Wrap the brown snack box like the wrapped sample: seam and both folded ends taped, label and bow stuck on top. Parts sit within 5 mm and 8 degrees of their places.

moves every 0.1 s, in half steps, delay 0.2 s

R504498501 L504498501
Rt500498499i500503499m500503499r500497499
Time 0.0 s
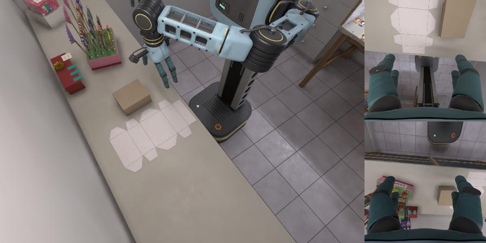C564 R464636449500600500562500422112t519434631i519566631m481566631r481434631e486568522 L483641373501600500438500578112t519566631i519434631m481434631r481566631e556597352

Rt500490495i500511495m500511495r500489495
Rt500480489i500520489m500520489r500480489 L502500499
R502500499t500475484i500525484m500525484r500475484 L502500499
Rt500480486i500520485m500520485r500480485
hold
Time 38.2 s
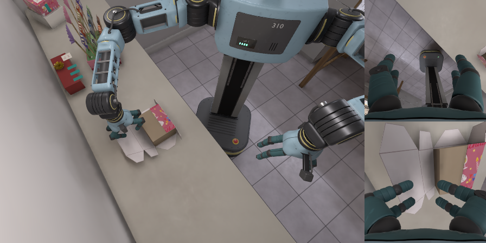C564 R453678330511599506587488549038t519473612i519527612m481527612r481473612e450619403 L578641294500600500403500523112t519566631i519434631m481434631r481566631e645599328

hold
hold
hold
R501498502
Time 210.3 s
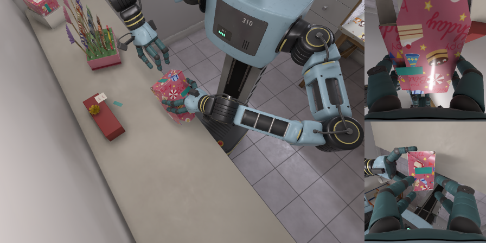C564 R481633376537587468435549558040t519472631i519528631m481528631r481472631e447617461 L499658357436550559432500426111t519561631i519433630m481434631r481561631e608630305

hold
R501496502
hold
hold
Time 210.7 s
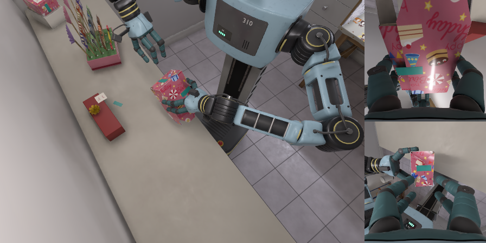C564 R479628378538586467436550558040t519472631i519528631m481528631r481472631e448616463 L499658357436550559432500426111t519561631i519433630m481434631r481561631e608630305

hold
R502498501502508499500t500498500i500502500m500502500r500498500 L505506497488510511500
R502498499506516495500t500486500i500514500m500514500r500486500 L509512492475518522500
R505500497511522493500t500474500i500526500m500525500r500474500 L512518489466526531500
R505500497511526491500t500465500i500535500m500535500r500465500 L514520488461530534500
R505500497512528489500t500475499i500528499r500472499 L515520486458532537500
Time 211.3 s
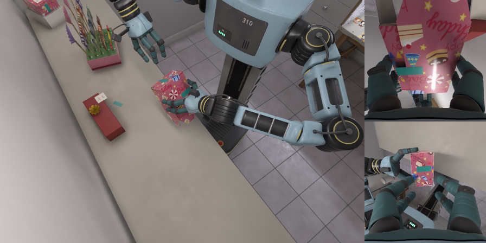C564 R479628378538586467438550560045t519469631i519531631m481531631r481470631e448616463 L499658357436550559430493429111t519561631i519433630m481434631r481561631e608631305

R505500497512528489500t500485499 L515520484455534539500
R505500497514530488500m500507499 L516520480452538542500
R505498497514532488500t500498500e500492494 L519520479447540545500
R505498497516534488500 L520520475444544548500
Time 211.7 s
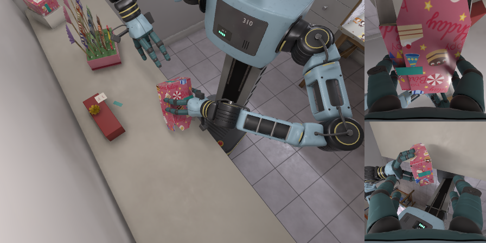C564 R479628377538586466451549572112t519436631i519564632m481564631r481437631e447615462 L501662354436551558423463448111t519561631i519433630m481434631r481561631e611633306

R505498497517536486500 L523520473441546551500
R505498497517540486500 L524516470438550554500
R506500495517542484500 L526514468435552556500
R506500495517542484500 L527508464433554557500
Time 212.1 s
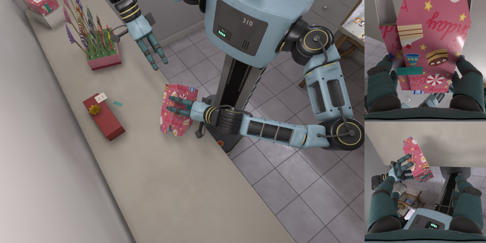C564 R480628376538587467469545584112t519434631i519566631m481566631r481434631e447614462 L504666350437552558428432482111t519561631i519433630m481434631r481561631e615636307

R506500495517542484500 L525502464432554559500
R506498495520544483500 L518488476432554559500
R506498495520544483500 L507476492432554559500
R506498495520544483500 L495470511433554557500
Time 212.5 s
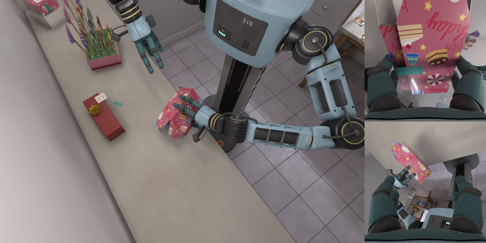C564 R480628375538586467494538592112t519434631i519566631m481566631r481434631e447614461 L508667344437553557456415529111t519561631i519433630m481434631r481561631e619637309

R504500495517542484500 L487470523433554555500
R503500497517540484500 L483472530438552553500e471502493
R503500497517540486500e501490498 L481476534441550551500
R505500497517538486500 L481480534446546549500
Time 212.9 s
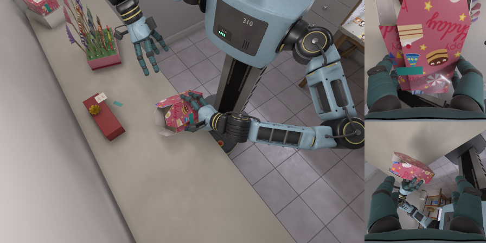C564 R481628374538587467521527594112t519434631i519566631m481566631r481434631e447613460 L508664344437554556498427568111t519561631i519433630m481434631r481561631e619638309

R505500497514536488500 L484482533449544545500
R505502497514532488500 L485484531452540542500
R504502499512530487500 L485486531455538539500
R504502499512528489500 L486488527458536535500
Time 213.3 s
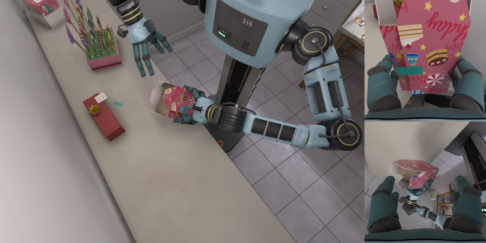C564 R481629373537587467543516589112t519434631i519566631m481566631r481434631e447612460 L504661349438555556536456582111t519561631i519433630m481434631r481561631e614639308

R504502499512528489500 L488488528463532533500
R504502499511526491500 L489488524469526526500
R504502499511524491500 L491490524477520520500
L493492517
